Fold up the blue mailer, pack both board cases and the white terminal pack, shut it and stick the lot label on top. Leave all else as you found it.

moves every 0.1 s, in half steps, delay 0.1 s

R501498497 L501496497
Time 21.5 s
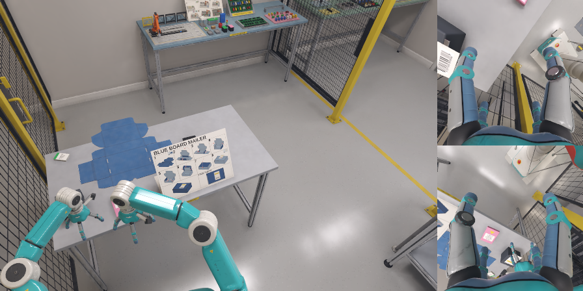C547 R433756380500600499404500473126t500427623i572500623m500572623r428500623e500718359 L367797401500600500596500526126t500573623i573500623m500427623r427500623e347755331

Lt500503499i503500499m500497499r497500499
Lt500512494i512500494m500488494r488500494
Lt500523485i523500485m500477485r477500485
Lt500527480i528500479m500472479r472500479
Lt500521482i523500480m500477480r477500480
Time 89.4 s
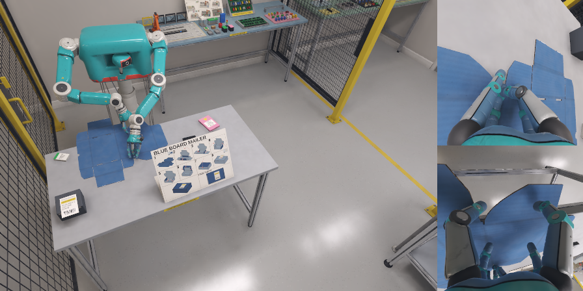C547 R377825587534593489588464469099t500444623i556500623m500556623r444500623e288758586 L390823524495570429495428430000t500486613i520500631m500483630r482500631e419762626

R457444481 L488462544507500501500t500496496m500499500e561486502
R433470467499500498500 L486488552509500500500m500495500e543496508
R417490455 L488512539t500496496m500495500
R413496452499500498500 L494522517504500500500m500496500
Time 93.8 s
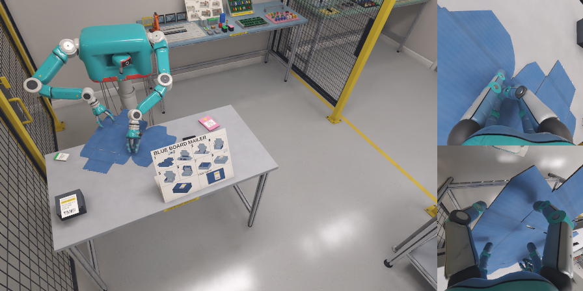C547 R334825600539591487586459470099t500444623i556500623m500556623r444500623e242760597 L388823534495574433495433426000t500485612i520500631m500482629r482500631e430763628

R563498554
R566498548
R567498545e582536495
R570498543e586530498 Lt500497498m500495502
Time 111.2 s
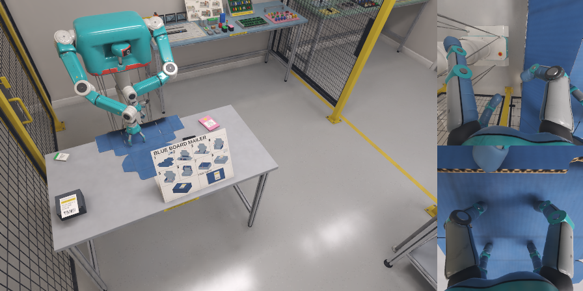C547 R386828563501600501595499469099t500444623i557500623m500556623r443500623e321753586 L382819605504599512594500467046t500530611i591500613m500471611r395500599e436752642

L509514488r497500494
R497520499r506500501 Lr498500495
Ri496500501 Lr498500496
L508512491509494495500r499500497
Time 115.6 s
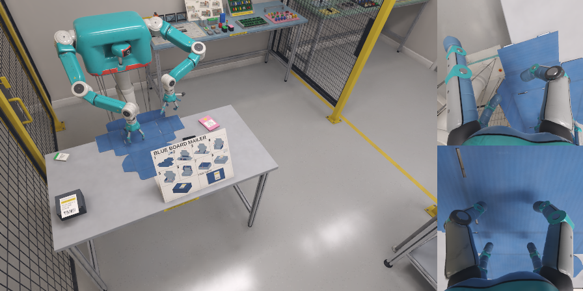C547 R386823564500600500595500468098t500444623i556500623m500556623r444500623e318753584 L437806617500600500581500442046t500530611i591500613m500471611r405500610e480731671

B515500500
B526500500
B527500500
B518500500
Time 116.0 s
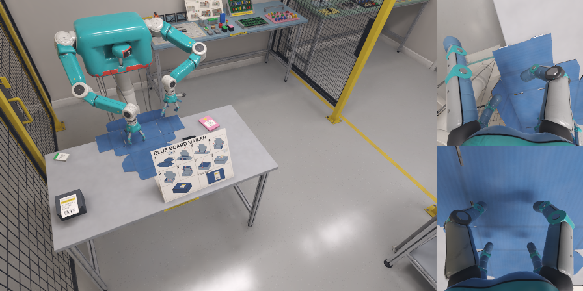C547 R388823559500600499595500468098t500444623i556500623m500556623r444500623e321753578 L440806612500600500581500442046t500530611i591500613m500471611r405500610e483731666

hold
hold
hold
hold
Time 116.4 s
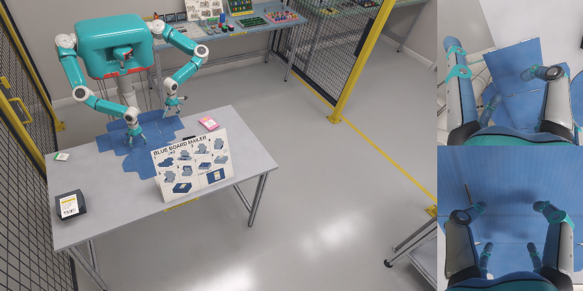C547 R390823556500600499595500468098t500444623i556500623m500556623r444500623e323753574 L441806608500600500582500442046t500530611i591500613m500471611r405500610e485731662

hold
hold
hold
hold
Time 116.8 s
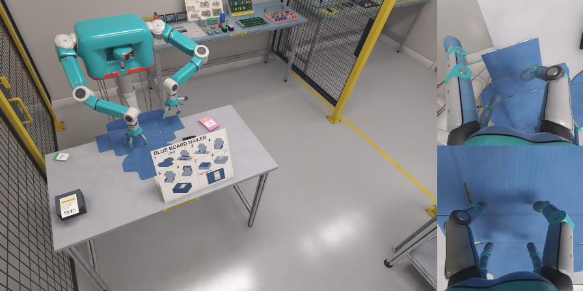C547 R391823554500600500595500468098t500444623i556500623m500556623r444500623e323753574 L442806607500600500582500442046t500530611i591500613m500471611r405500610e485731662

hold
R500498504 L507500496
R495500535 L532510480503506496500
R488502569 L561524461508514493500
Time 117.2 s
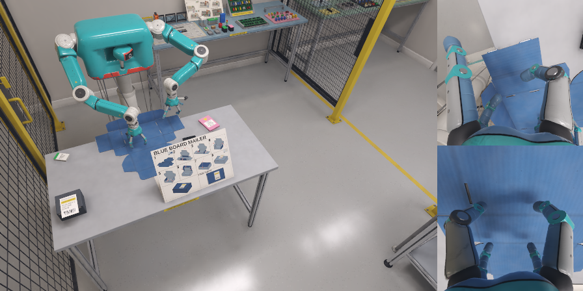C547 R391823555500600500595500468098t500444623i556500623m500556623r444500623e323753574 L442806607500600500582500442046t500530611i591500613m500471611r405500610e485731662

R488504580 L577530450509518492500
R489504582 L580532446509516492500
R489506582 L581530448508516491500
R488506580500502500500 L574526452508516491500
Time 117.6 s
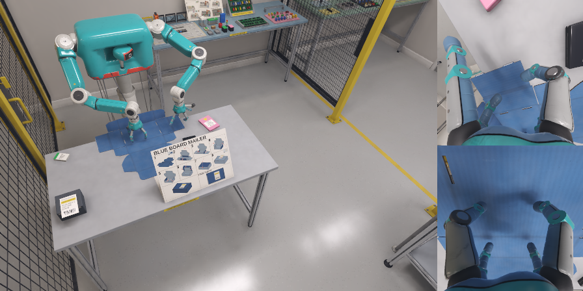C547 R388824570500600499595500468098t500444623i556500623m500556623r444500623e317759577 L458813597505600506575500434046t500530611i591500613m500471611r405500610e481732656

R487512567 L545516470
R489520550 L515504489501504497500
R494518526
R498514508 L499496503
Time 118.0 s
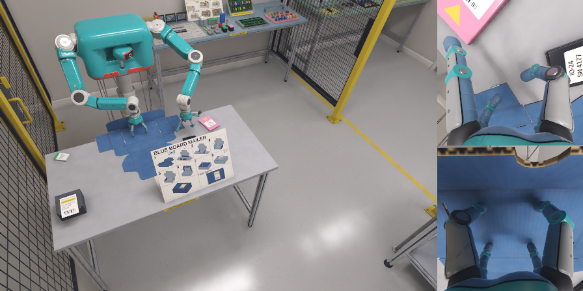C547 R386827584500600499594500467098t500444623i556500623m500556623r444500623e314764581 L468817590510599510570500428046t500530611i591500613m500471611r405500610e477734650

R497518499i502500500
R496522497498500501500i503500501
R497522499490500499500t500499500
R496520500483500494500i504500501
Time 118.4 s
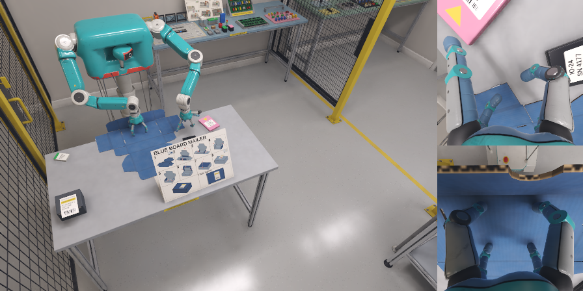C547 R386828585501600500594499467099t500444623i554500622m500556623r443500623e314764581 L468816590510599509569500428046t500530611i591500613m500471611r405500610e477734650

R496520500477500492500
R496520500475500491500i505500501
R496520497476500490500r501500500
R496520497476500490500i506500502m500500501r502500501
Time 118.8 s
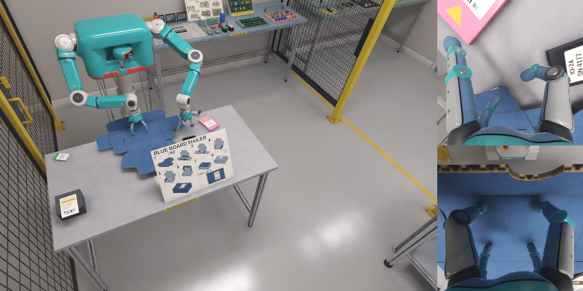C547 R386827586508599487594488468099t500444623i554500622m500556623r443500623e311766581 L468816590510599509569500428046t500530611i591500613m500471611r405500610e477734650

R498520497476500490500
R497520495477500492500i507500501e494506506
R499520494484500495500m500501500
Ri508500501
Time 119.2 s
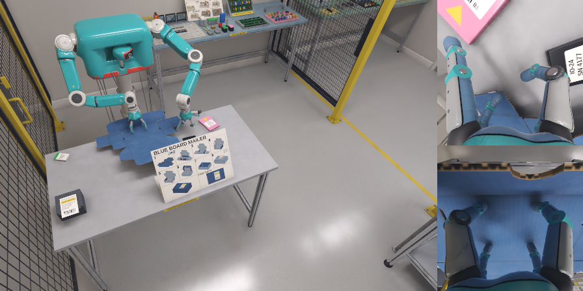C547 R386827586515595474593478470099t500444623i554500623m500556623r443500623e309767582 L467816591510599509569500428046t500530611i591500613m500471611r405500610e477734650

hold
Ri509500500
Rr503500501
Ri510500500
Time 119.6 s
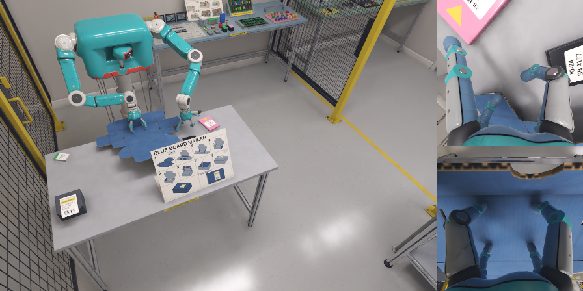C547 R386826586517594470592475471100t500443623i554500623m500557623r443500623e308767582 L468816591510599509569500428046t500530611i591500613m500471611r405500610e477734650

Ri511500500 L503500496
L506502494
Rt500501500i512500500
hold
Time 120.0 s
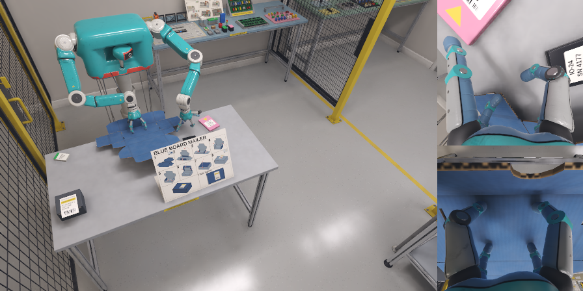C547 R386826586517594470592475471100t500443623i554500623m500557623r443500623e308767582 L468817590510599509569500428046t500530611i591500613m500471611r405500610e477734649

Ri512500499r503500501
Ri513500499
L502502495500502500500
Rr503500502 L501510474495512503500
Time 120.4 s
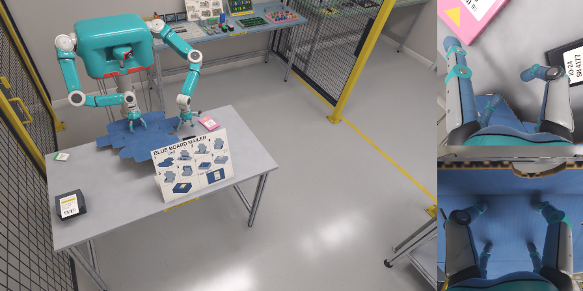C547 R386826586517594470592475471099t500444623i554500623m500557623r444500623e308767582 L468817590510599509569500428046t500530611i591500613m500471611r405500610e476734649

Ri513500499 L501518449490524506500
L500522438488530507500
Ri514500498r503500501 L495522438488530507500
L485518449491522508500
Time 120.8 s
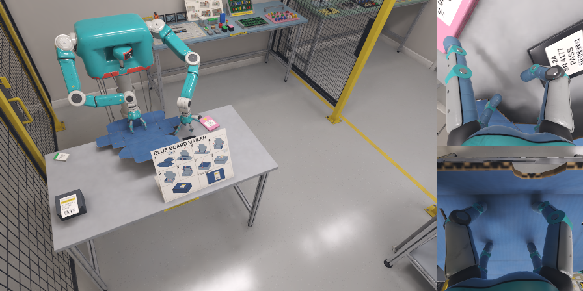C547 R386826586517594470592475471099t500444623i555500623m500557623r444500624e308767582 L468820581508600502558497419046t500530611i591500613m500471611r405500610e472736645

Rt500499500i514500498 L474514462491512508500
Ri514500498 L464512472492506509500
Ri514500498 L461508480492504511500
Ri514500498r502500500 L469494485488508516500
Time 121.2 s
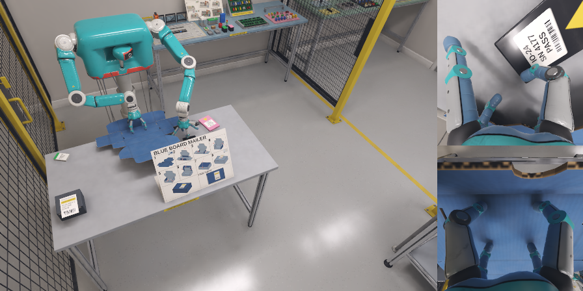C547 R386826586516594470592475471099t500444623i556500623m500557623r444500624e308767582 L462823573502600495549495413046t500530611i591500613m500471611r405500610e466740641

L481482490485514522500
Ri509500499 L492478493484522520500
Rt500500501i502500500 L492478491486526517500
R499520494500500500500i491500501 L487480489491528512500r498500498
